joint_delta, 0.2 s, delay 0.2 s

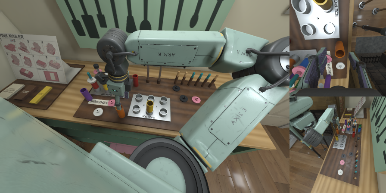R joints 31 116 -63 135 -53 82 5, 408 241 153, -4 12 -99, -97 -26 1, 58. Torso joints 612. Base. Head 26 52. Camera 224 33 514, 55 27 -79, 44 -90 0

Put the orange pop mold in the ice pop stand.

R392522457463491550559500
